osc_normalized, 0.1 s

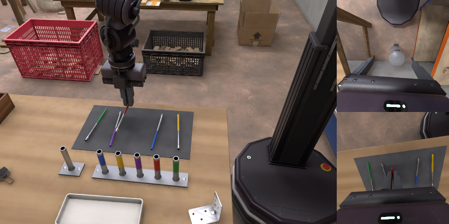R 282 -655 73, 0 0 -100, -2 100 0, 5. L 442 -29 176, 0 0 -100, 0 100 0, 110. Camera 838 -421 558, -73 -15 -67, -19 98 -2

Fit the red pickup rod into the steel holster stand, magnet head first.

[0.002, 0.002, 0.002, 0.000, 0.000, 0.000, 0.99, 0.002, -0.001, -0.001, 0.000, 0.000, 0.000, -1.00]
